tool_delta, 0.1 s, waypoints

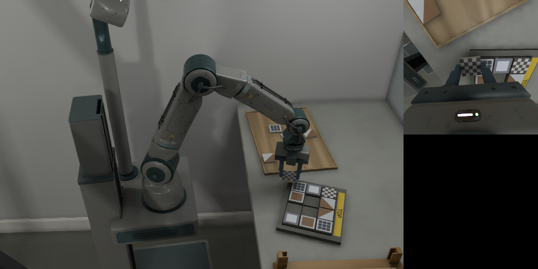R 278 1033 1117, 0 100 -1, 97 0 -25, 46. Base. Camera 1096, -2 61 80, 100 3 0

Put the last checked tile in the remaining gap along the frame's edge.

R398525511500500505496 B500500500
